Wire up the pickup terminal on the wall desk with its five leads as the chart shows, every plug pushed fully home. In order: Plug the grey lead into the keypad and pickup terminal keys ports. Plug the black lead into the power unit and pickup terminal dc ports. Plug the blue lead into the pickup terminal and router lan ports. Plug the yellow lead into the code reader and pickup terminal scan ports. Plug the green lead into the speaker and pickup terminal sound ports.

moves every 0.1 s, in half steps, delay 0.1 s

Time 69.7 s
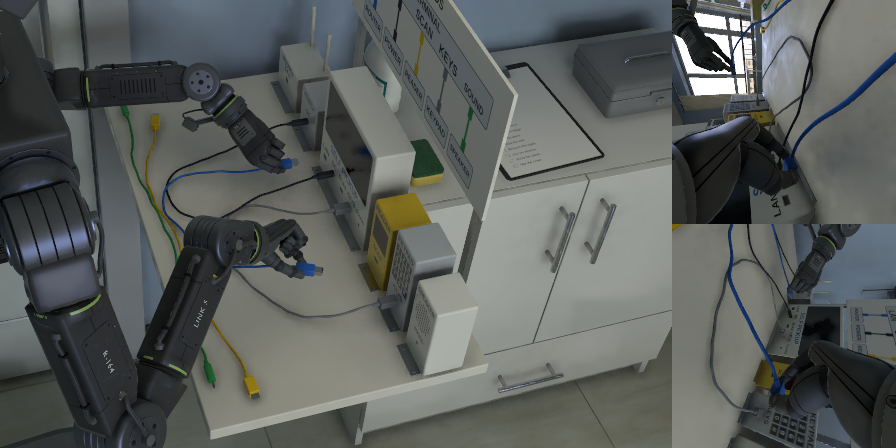C546 R514824541570571491511501599006t513526604i513551605m505538553r491535547l482535543e456816457 L504842617567571524467500594005t513474604i513449606m506462552r491465547l482465543e395808617

Lt502493499i501507498m500500501r500499500
R498498499500500500500 Lt502494499i501505498m500501502r500500501l500500501
Lm500501503
Lt500494498r500501502l500501502
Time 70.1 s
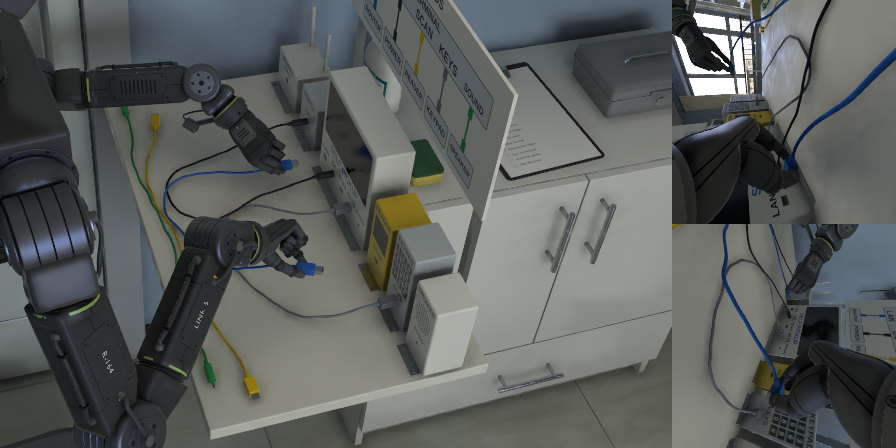C546 R514824541570571493511500599006t513526604i513551605m505538553r491535547l482535543e456816456 L504842617567570524467500594006t514474605i513449606m506463554r491464548l482465543e396808617

L502498501
L522496510
L541496521497502498500
L557496527
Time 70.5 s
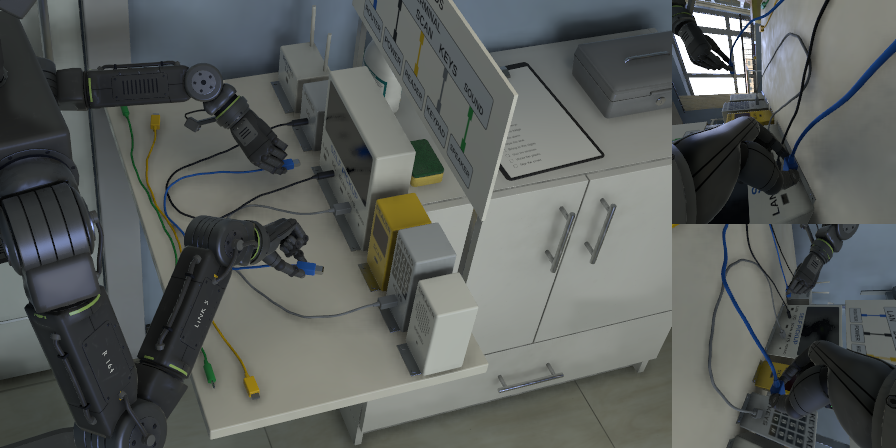C546 R514823541570571492511500599006t513526604i513551605m505538553r491535547l482535543e456816457 L505842618567570524467500594006t513474604i513449605m506463555r492465549l482466545e397808617

R499500497 L557498527497502498500i501507498m500500501
L545496519t501492498i501508498
L531496511t501491498i501509498m500500499r500499499l501500499
L517496504t501490497i501510497l500499499
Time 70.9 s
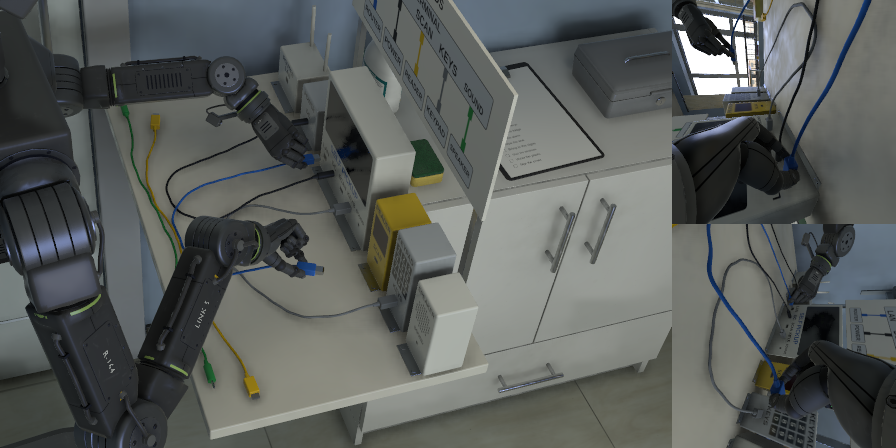C546 R514824541570571492511500599006t513526604i513551605m505538553r491535547l482535543e456816457 L514842622568570521468502595005t513474604i513449605m506463556r492465549l482466545e407806617

L509498501t501494498i501507498
L506498499t501494499i501506498
L503500495m500500501r500500501l501500501
L503498492l501501501
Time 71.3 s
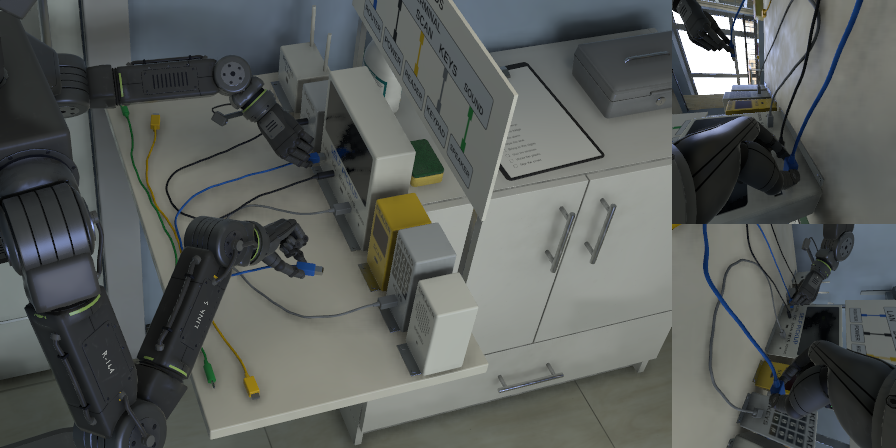C546 R514824541570571492511500599006t513526604i513551605m505538553r491535547l482535543e456816456 L516842623568570521468502595006t514475604i513449606m506463555r492464549l481465544e410805617

L503498492t499494498r500501501
hold
hold
L499498497
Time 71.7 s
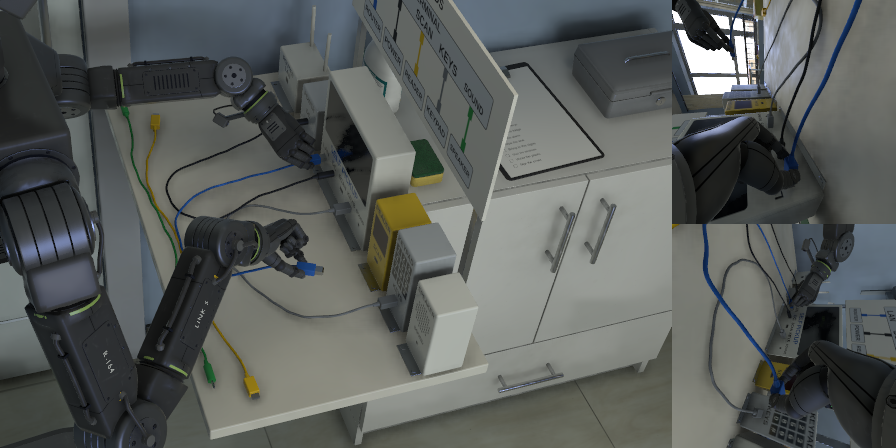C546 R514824541570571492511500599006t513526604i513551605m505538553r491535547l482535543e456816456 L517842622568570522468502595006t514475604i513449606m506463555r492465550l482466545e410805616

hold
hold
hold
L498500503t500490497i501510497
L497500508t500487497i502512496m500500499r500499499l500499499
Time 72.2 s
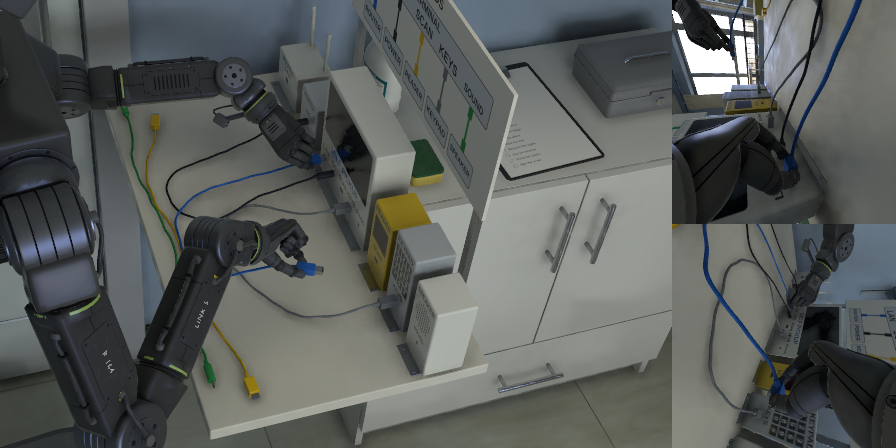C546 R514824541570571492511500599006t513526604i513551605m505538553r491535547l482535543e456816456 L517842622568570522468502595006t514475604i513449606m506463555r492465550l482466545e410805616

L500500510m500499498r500499498
L504498508i502513496
L509498508r500499498l500500499
L513498509t501487496i502514495m500500499
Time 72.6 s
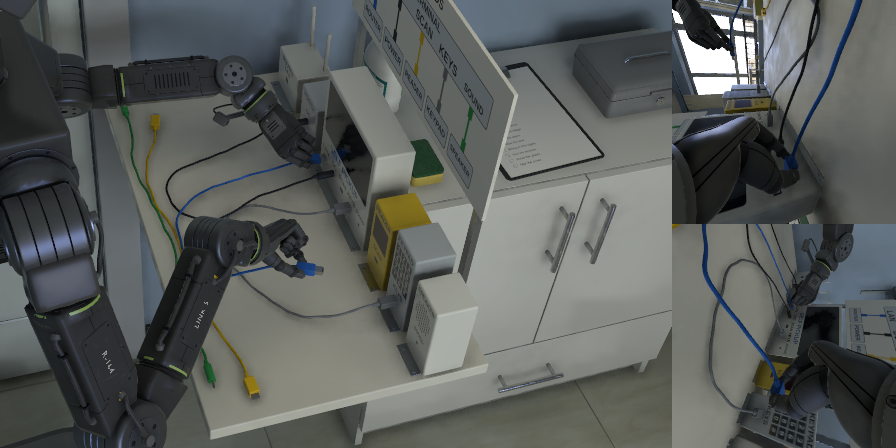C546 R514823541570571492511500599006t513526604i513551605m505538553r491535547l482535543e456816456 L517842623568570521468502595005t513474605i514449606m506462554r492464548l482465544e411805616

Lt501484494i502517493
Lt502481493i503519492
Lt501479492i503521491
L505500503500500500500t502477490i504524489
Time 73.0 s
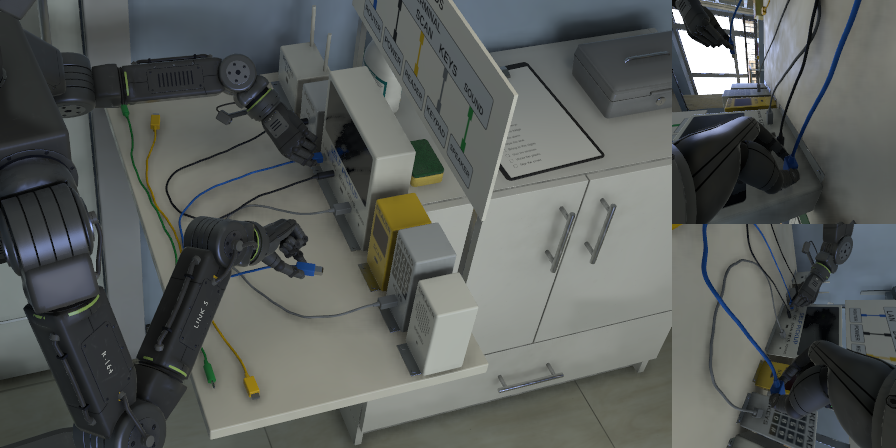C546 R514823541570571492511500599006t513526604i513551605m505538553r491535547l482535543e456816457 L518842624568570521468502595005t514473604i513449605m506462553r492464547l482465543e412804616

Lt501474489i500526487
Li502526487
Rt503513496i502489497r500501500 Lt502475489
hold
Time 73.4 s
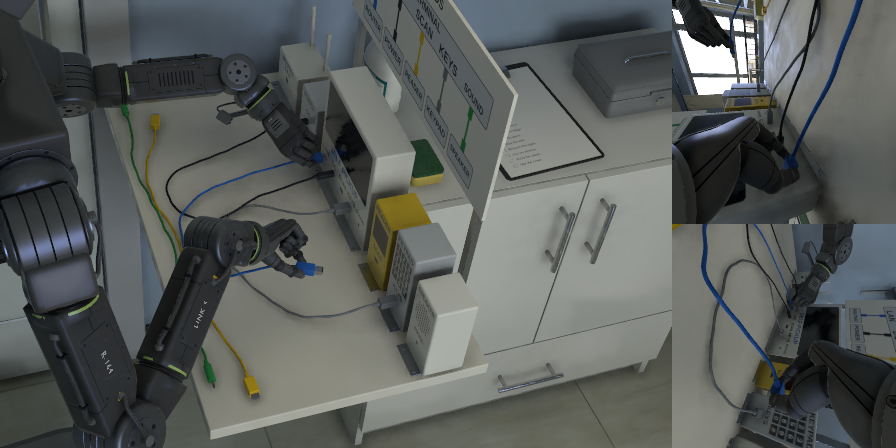C546 R514823541570571492511500599006t513526604i513551605m505538553r491535547l482535543e456816457 L518842624568570521468502595004t514473604i514450605m506462553r492464547l482465543e413804616

L508498503t504469485i506531483
L511498505503500499500t504468483i506532481
Rt500512497 L517498507504500501500
L522498510
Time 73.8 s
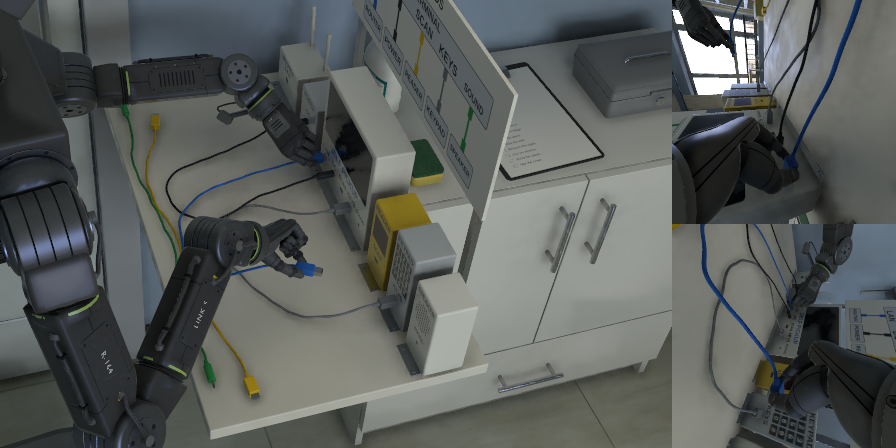C546 R514823541570571492511500599005t514527604i513552606m505538553r491536547l482535543e456816457 L518842624568571521468502595004t514472604i513450605m506462553r492464547l482465543e413804616

L523498513504498501500
L524500514504498501500
L520500513t501470485
L520502513t501470484i507534480
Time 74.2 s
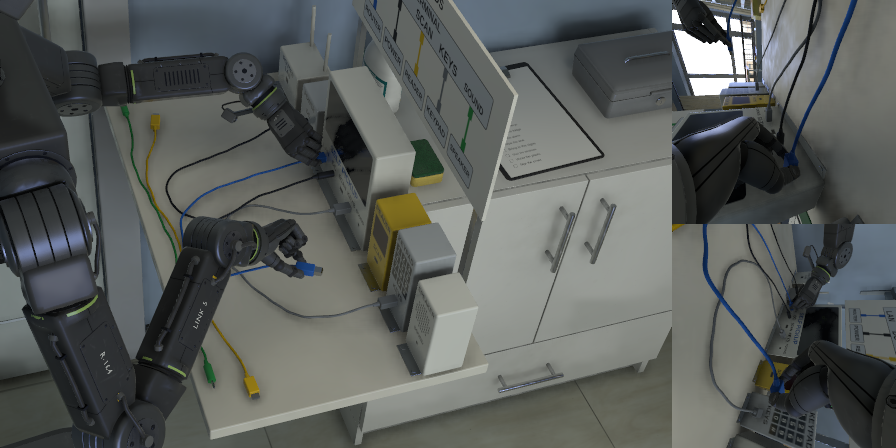C546 R513823541570571492511500599005t513527604i513552606m505538553r491536547l482535543e456816457 L520842624567571522469500595003t517471603i513448606m506462553r492464547l482465543e416803616

L518502512
hold
L515502510
hold
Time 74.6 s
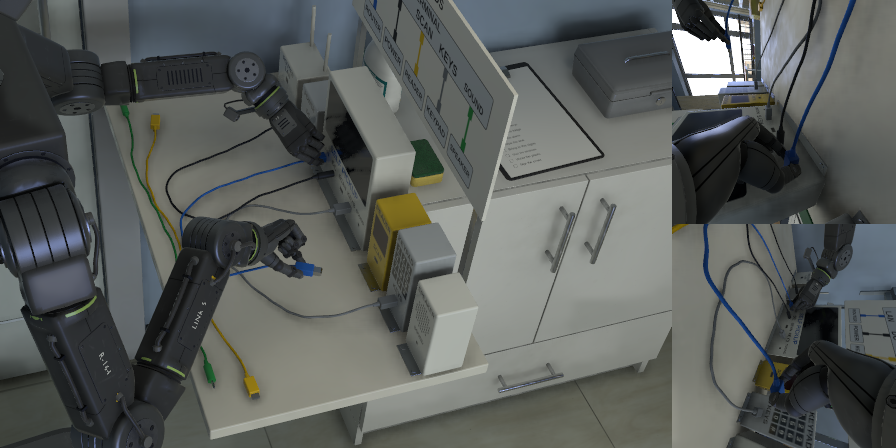C546 R513823540570571492511500599005t513527604i513552606m505538553r491536547l482535543e456816457 L521842625567571523469499595002t519470603i513448606m506462553r492464547l482465543e417802616

hold
L508502506t499484494i503519493
L505500503t499500500i500501500
L500500500t500501500i500499500
L495496497t499502500i499499500
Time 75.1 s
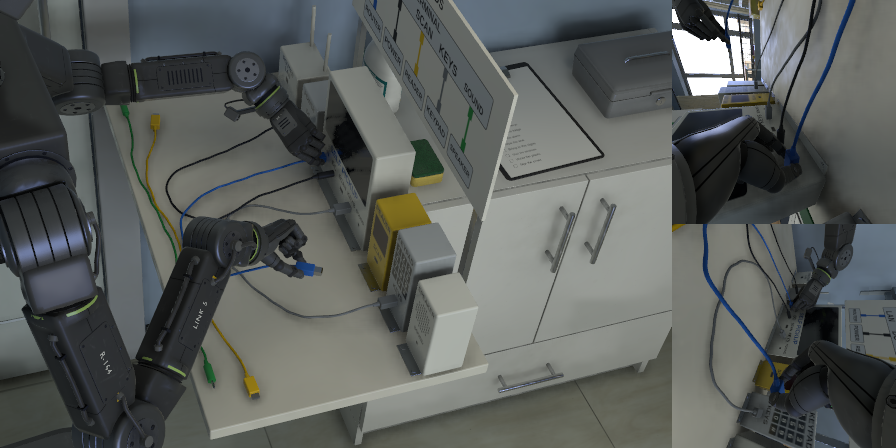C546 R514823541570571492511500599005t513527604i513552606m505538553r491536547l482535543e456816457 L521841625567570523468499595004t519471603i514446606m506462553r492464547l482465543e417802616

L478478490t500502500i500499500
L461458483t500502500i500499500
L442442478501496498500t498508500i500494499m500501503r500502502l500500501
Rt501511496i501487495 L430444472500492500500t496507501i500496499m500500505r500501502l501502503
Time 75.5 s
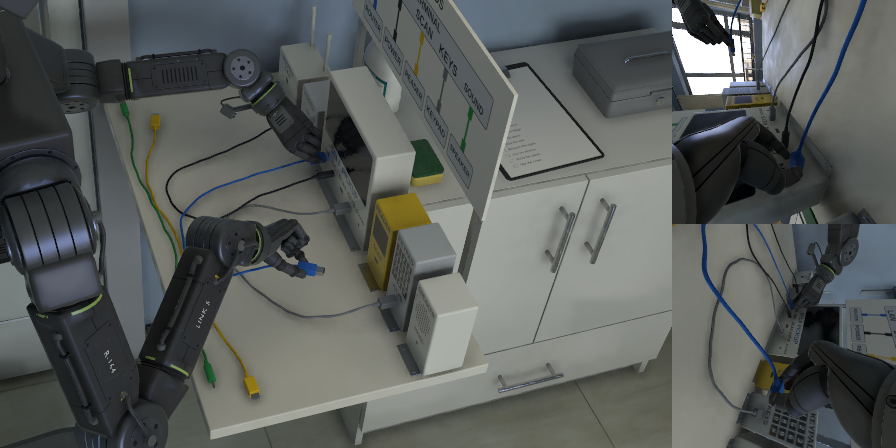C546 R514824541570571492511500599005t513527604i513552606m505538553r491536547l482535543e456816457 L518838624567570524468499595008t519474603i513444606m506462553r492464547l482465543e413803618

L411460464500480500500t495506501m500500505r500502505l500502505e398520501
L394476453500468500500i499499500m499500505r500500504l500501503e379530483
L378490444500458500500t497501500m499501504r500501503e364536461
L372492440498454499500m500501504r500500502l501500501e362536443
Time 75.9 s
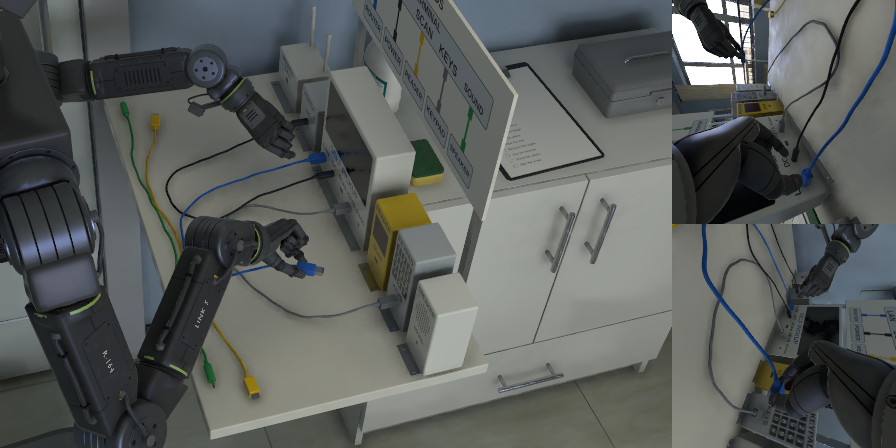C546 R514824541570571492511500599005t513526604i513551605m505538553r491536547l482535543e456816456 L507832620564570530460498591016t514481604i513440605m506463558r492466552l482467547e398806619

L369494440498452499500m500500502e365536421
L372496442498450499500i500501500r500500502l500500501e375534399
L385500449500450500500m500500501l500500502e392532381
L404500456500450500500e416528368
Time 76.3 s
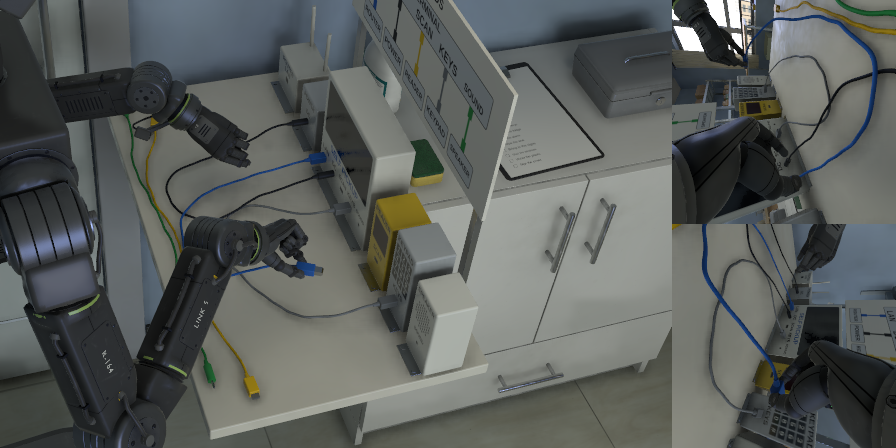C546 R514824541570571492511500599005t513526604i513551605m505538553r491536547l482535543e456816456 L484832610554571546436500576016t513481604i512440605m505463562r492466554l482467548e376812608

L431502470500450500500r500500501
L456504480500448500500
L473506486500448500500e500522382
L481506489502450501500e510516400
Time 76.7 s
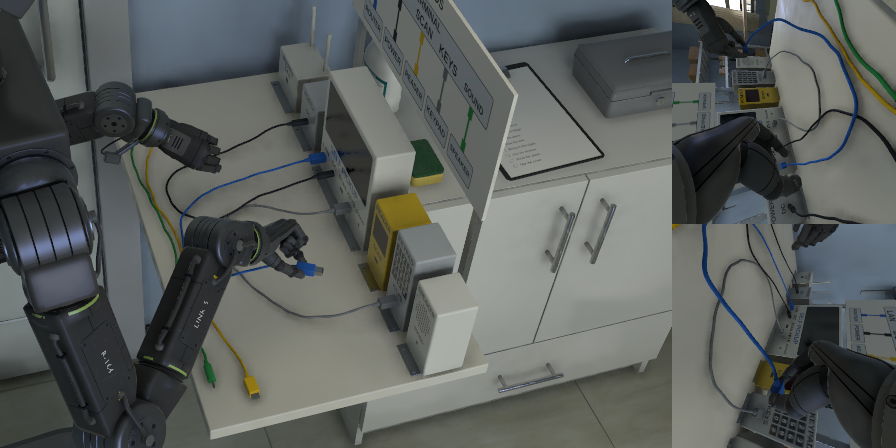C546 R514824541570571492511500599005t513526604i513551605m505538553r491536547l482535543e456816457 L472832605540571558417500556016t513481604i513440605m505464562r492466555l482467550e366816588

L484504492502454501500e511510427
L487504491502462501500e510506449
L492502494500474500500e507504471
hold
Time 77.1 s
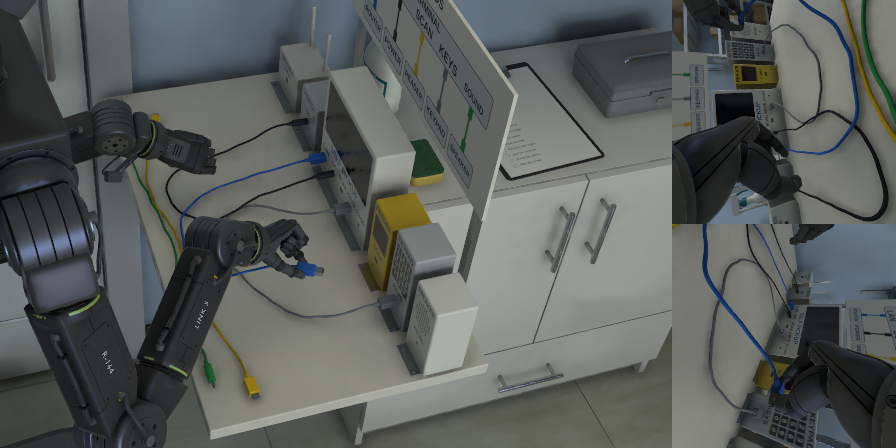C546 R514824541570571492511500599005t513526604i513551605m505538553r491536547l482535543e456816457 L470833604525571566406500535016t513481604i513440605m505464562r492466555l482467550e367818575

hold
hold
hold
B500500501
B503503509
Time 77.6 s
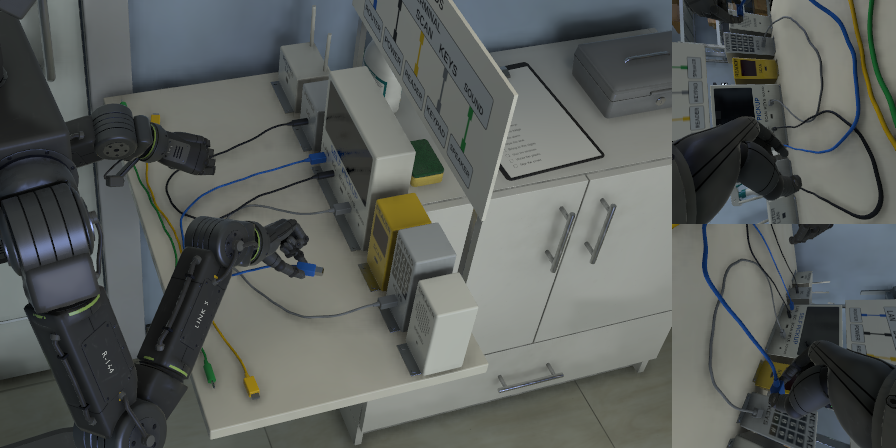C546 R514824541570571492511500599005t513526604i513551605m505538553r491536547l482535543e456816457 L469833604522571567405500531016t513481604i513440605m505464562r492466555l482467550e367818573

B509509523
L498500503 B515515540
B520520554
B524524565
